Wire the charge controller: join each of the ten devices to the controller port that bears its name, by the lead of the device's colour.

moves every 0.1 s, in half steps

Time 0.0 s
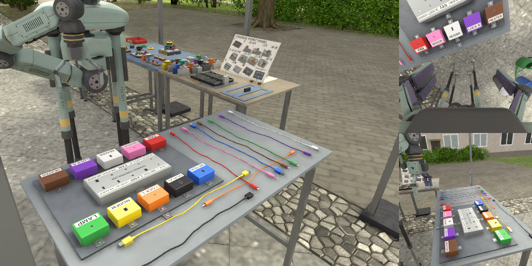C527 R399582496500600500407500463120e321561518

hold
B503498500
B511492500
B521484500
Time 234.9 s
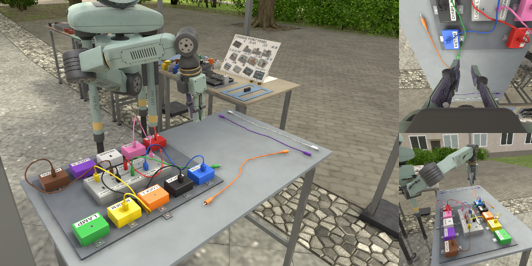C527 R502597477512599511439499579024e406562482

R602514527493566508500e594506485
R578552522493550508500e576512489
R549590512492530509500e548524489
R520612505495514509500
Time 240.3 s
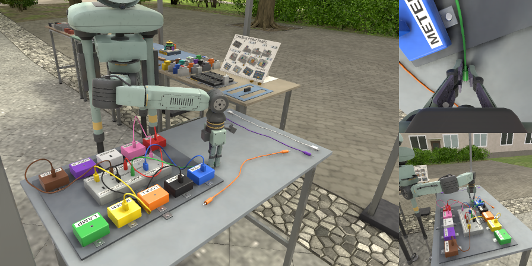C527 R517650485500600500462500593012e428581474

R500464500
R500432500
R497408501502504501500
R489394498501518503500
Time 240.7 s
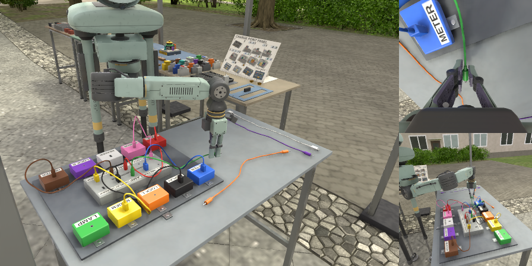C527 R517636485500600500463500593012e427574476

R480404495499536506500
R467434493499554509500e488474509
R459464490498568511500e483494502
R458490489500574512500
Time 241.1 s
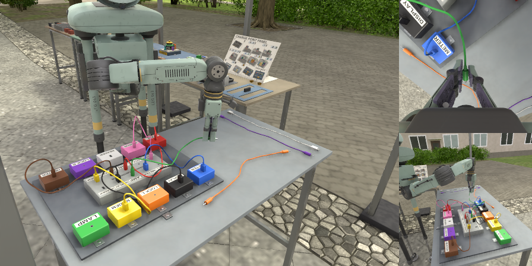C527 R510621484495600500499500600012e424567478

R459498488502576513500
R460502489505574512500
R460508489508572514500
R464528486512566519500
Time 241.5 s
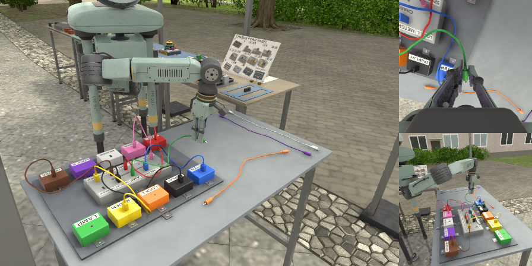C527 R502621481487599509553499585012e419564480

R472548488516558523500
R483562493519536523500
R496562495519512518500
R503556495515502513500
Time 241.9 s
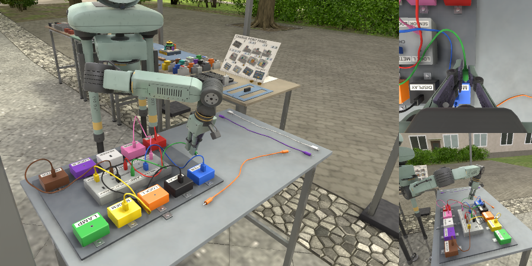C527 R498633479477594526574500567012e423571477

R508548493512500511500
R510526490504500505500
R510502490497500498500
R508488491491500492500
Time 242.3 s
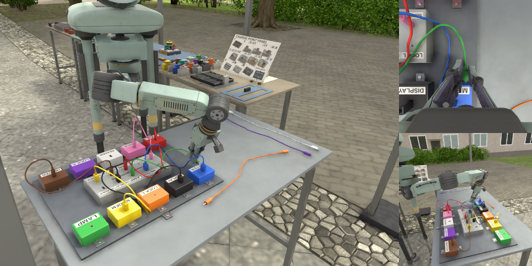C527 R500639477473591531575500567012e428575476

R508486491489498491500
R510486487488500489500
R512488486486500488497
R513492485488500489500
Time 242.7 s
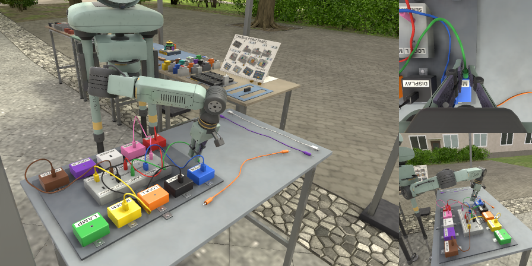C527 R501636476479595523574500567012e425572477

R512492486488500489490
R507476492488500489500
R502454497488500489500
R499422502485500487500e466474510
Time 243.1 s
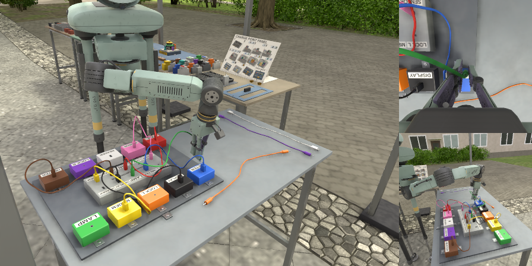C527 R503631474487598515574500567012e421568478

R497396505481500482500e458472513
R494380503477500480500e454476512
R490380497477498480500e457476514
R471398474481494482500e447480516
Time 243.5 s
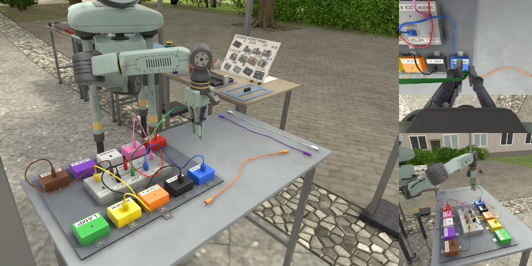C527 R501607474501600499574500567011e412563481

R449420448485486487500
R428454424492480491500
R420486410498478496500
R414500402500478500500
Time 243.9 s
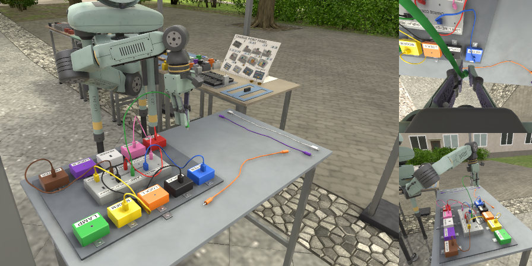C527 R487595459510599492564499576011e398564483

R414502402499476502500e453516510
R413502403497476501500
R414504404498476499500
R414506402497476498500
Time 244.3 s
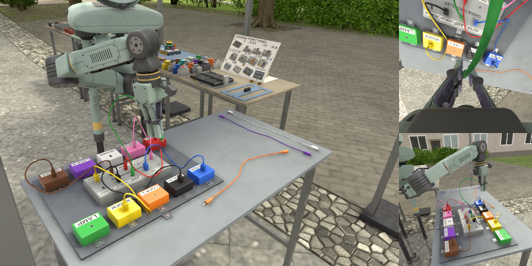C527 R469596438512599494550499587011e389568484

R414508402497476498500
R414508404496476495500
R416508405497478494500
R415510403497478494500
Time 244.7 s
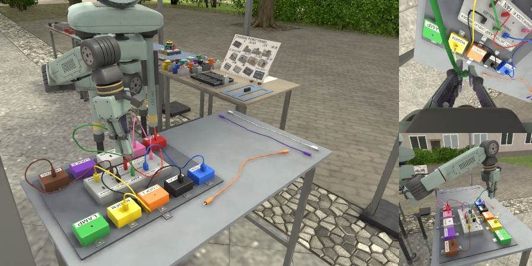C527 R450597417517598495534499594011e386573484

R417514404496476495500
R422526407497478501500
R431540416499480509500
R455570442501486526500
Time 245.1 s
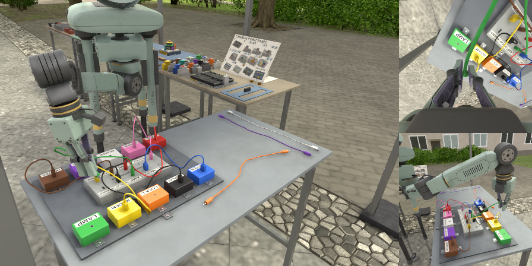C527 R433603398518598498518498598011e396575479

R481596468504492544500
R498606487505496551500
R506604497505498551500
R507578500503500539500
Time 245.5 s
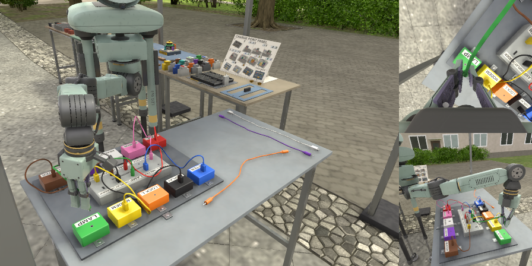C527 R430624394485599503514500599011e408581475

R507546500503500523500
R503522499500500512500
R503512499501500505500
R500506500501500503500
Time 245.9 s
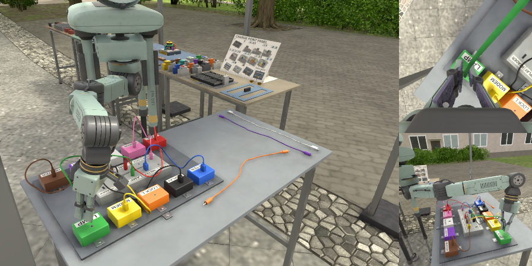C527 R431631394473596504514500599011e413584474

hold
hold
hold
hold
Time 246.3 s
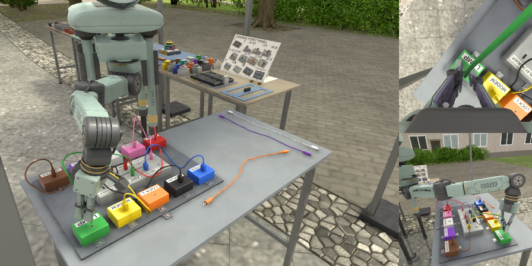C527 R431631394473596504514500599011e413584474

R502502501501500503500
R502504501501500505500
R503506499502500508500
R502508497501500510500
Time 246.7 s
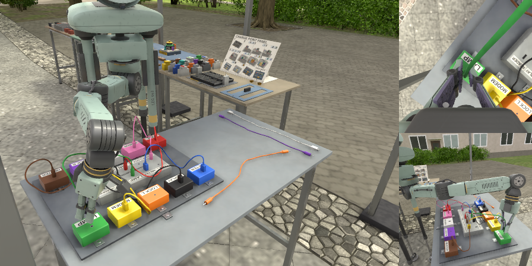C527 R432632394468595505514499599011e416585474

R504508498501500510500
R501508498500500507500
R500510500
R500512500
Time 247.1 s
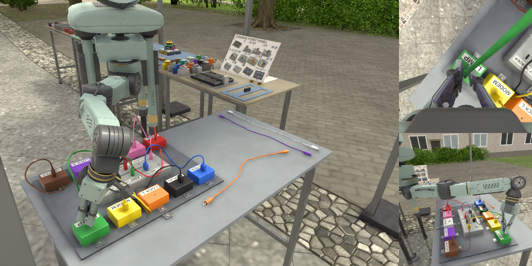C527 R432634393464593505514500599011e419586473

R500512500
R500514500
R500518500
R500520500
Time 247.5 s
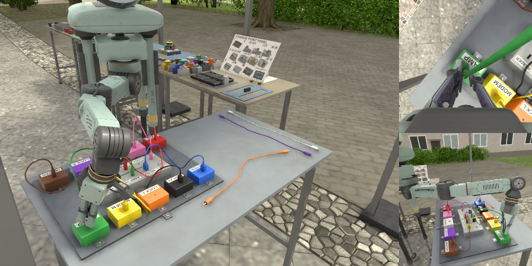C527 R432635393464593505514500599011e418586473

R500522500
R500524500
R500526500
R500524500
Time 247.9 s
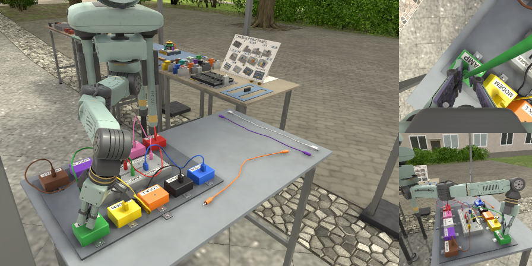C527 R432636393464593505514501599011e418587473

R500524500
R500526500
R500528500
R500532500
R501504498500500500500
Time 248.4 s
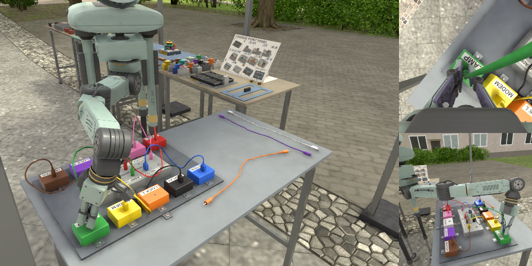C527 R432636394464593504515501599011e418587473

hold
hold
R501504498500500500500
hold
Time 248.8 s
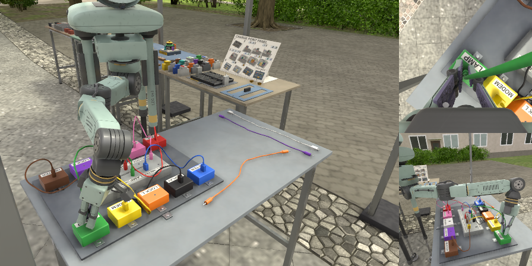C527 R432636393464593505515501599011e418587473

hold
R500502500501500498500
R500500500
hold
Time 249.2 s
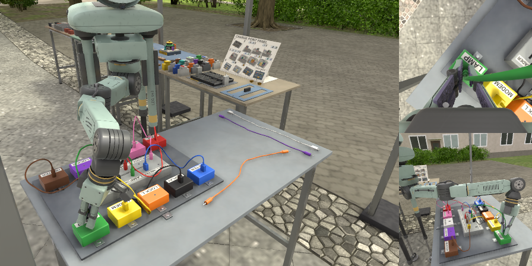C527 R432636393465593505514500599011e418587473

hold
R500500500500500500510
hold
hold
hold
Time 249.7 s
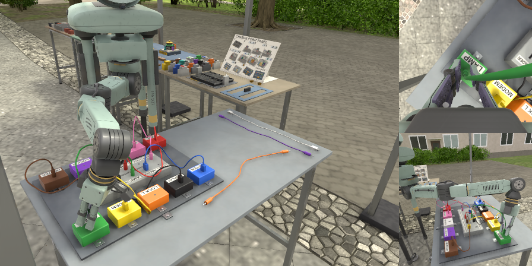C527 R432636393465593505514500599022e418587473

hold
hold
R503492499
R508476498
R520456498500500493500
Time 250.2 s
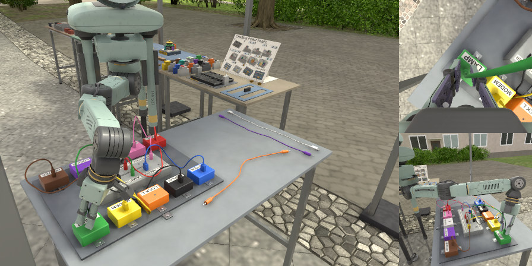C527 R433634393465593505515500599021e419586473

R534436497498500483500
R543428493496500467500
R551430492492500449500
R548428498489506438500
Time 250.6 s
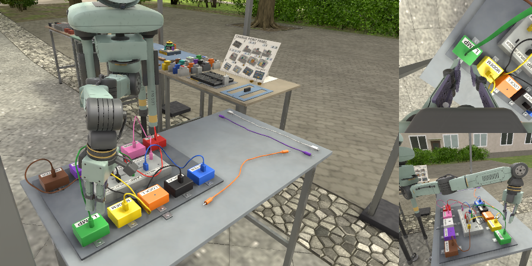C527 R442620392488599502514500599022e421579474

R542424508487516439500
R548432525490536457503
R565460544496558486500
R582482554504570505500
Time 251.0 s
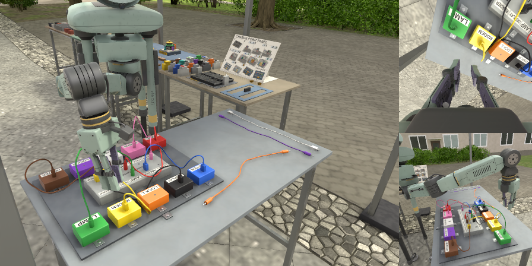C527 R453606397516598493540500592025e404576477

R584492555509574512500
R585490556512578511500
R584492555511576509500
R586492555510576506500
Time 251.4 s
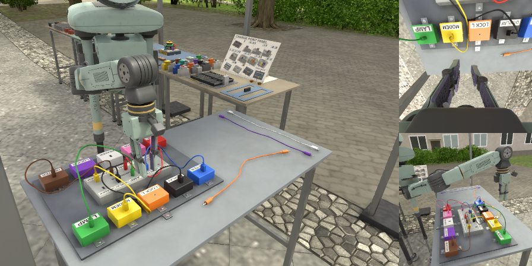C527 R471604409504600494582500557025e412571477

R587494553510578503500
R587496553508580502500
R586498552506576501500
R586498552504576500500
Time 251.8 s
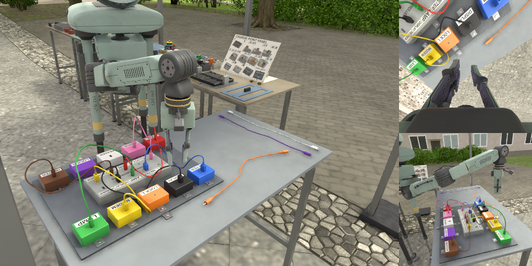C527 R490603421499600499600501503025e425569478

R587500550501578498500
R585510549501578498500
R583530548501576498500
R566564538500560500500
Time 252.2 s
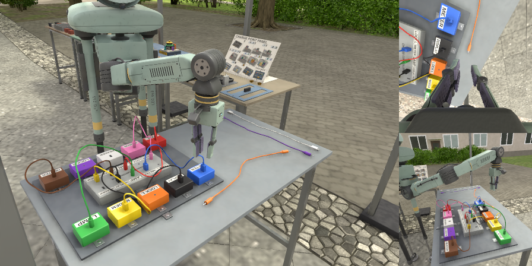C527 R508606431500600500586500449025e435569479

R538598522500536500500
R513616505e484556479
R500616500501504498500e477560480
R500598500e480550486
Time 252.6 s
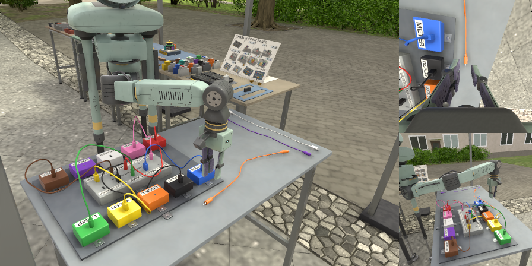C527 R513629434500600500576500435025e434579475

R500564500e489532491
R498532499
R498514499
R500506500
